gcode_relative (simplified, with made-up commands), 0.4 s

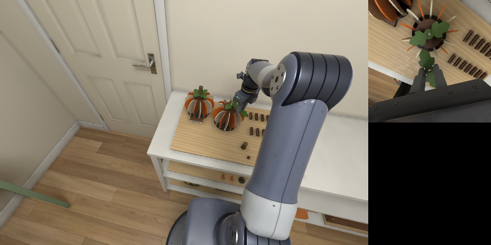R 588 16 1024, 1 0 -100, 73 -69 1, 21. Base. Camera 15 170 1588, 60 14 -79, 22 -97 0

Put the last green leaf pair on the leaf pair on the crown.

G91 G1 X24.2 Y35.6 Z-0.6 A-0.2 B0.2 C-2.4 S17.5
